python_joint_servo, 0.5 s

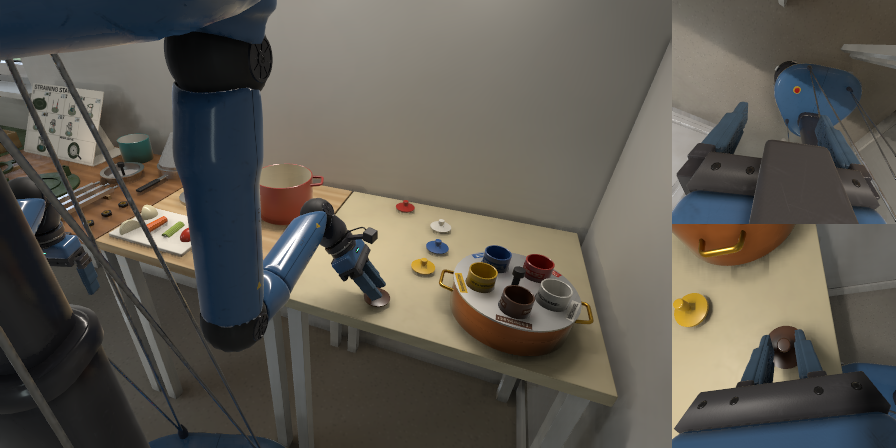R joints 18 -15 112 -40 -94 -97, 291 -434 35, -17 -62 -77, -96 27 0, 30. L joints 12 -32 138 0 -106 -12, 231 248 63, 0 0 -100, 0 -100 0, 94. Torso joints 677. Base. Camera -376 -369 627, 85 4 -53, 5 -100 1
right.servo_j([0.312, -0.260, 1.963, -0.699, -1.646, -1.686])
right.gripper.move(0.030)
left.servo_j([0.206, -0.558, 2.410, -0.003, -1.853, -0.208])
left.gripper.move(0.094)
torso.move(0.677)
base.move(0.000, 0.000, 0.000)

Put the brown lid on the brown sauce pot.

right.servo_j([0.313, -0.262, 1.983, -0.699, -1.660, -1.698])
right.gripper.move(0.008)
